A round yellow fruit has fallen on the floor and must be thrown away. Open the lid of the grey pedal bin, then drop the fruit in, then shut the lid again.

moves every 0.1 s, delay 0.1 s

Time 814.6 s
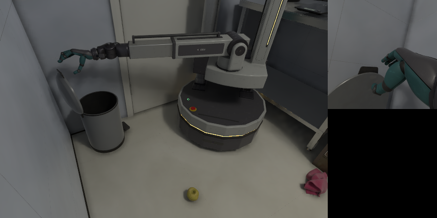C540 R380622481439559447427433510079t515500622i521594622m504594623r488594620l472593603e455613510

R544530493496498497500t500490500i500510497m500511500r500509500l500507496
R543532489496498497500t500493500r500506500l499506497
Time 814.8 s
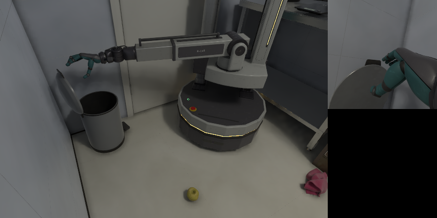C540 R389629480441558445425434511092t515494622i521600620m504601623r487600620l472598601e464619510

R541533486496498497500l499504498
R540533484496498497500r500503499
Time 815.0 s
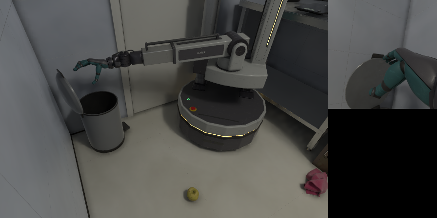C540 R398635477442558442424436512093t515490622i521604619m504605623r487603620l472601599e472624508

R539534483496498496500
R539534482496498496500
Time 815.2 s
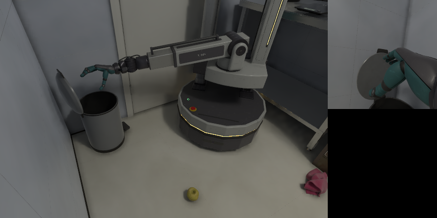C540 R407643473444557440422438514093t515490622i521604619m504605623r487605619l471601599e480630506

R538534481497498496500r500501500
R538534481497498496500
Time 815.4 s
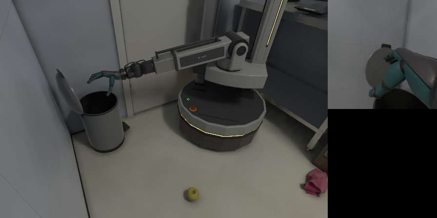C540 R415650469446557437421441514093t515490622i521604619m504605623r487605619l471601599e487635504

R538533480497498495500
R538533479497498495500
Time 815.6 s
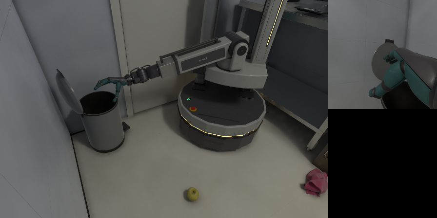C540 R424657465449557435419444515093t515490622i521604619m504605623r487606619l471601599e494641501

R537533479497498495500
R537534479497498495500
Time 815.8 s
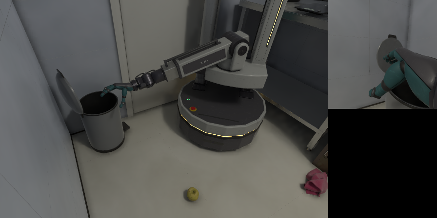C540 R432664460452557433417447515093t515490622i521604619m504605623r487606619l471601599e501646498

R537533479497498495500
R537533478498498495500
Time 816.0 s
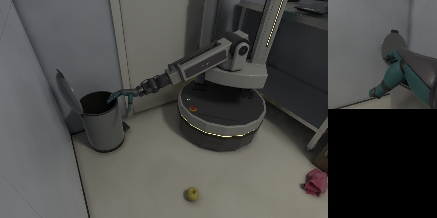C540 R440672456454556431415450516093t515490622i521604619m504605623r487606619l471601599e508651496

R537533478498499495500
R537533478497499495500
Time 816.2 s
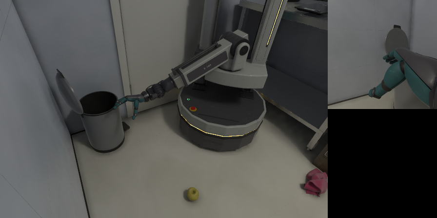C540 R448679451456557430413453516093t515490622i521604619m504605623r487606619l471601599e514655492

R537532478497499495500
R538532477498500495500
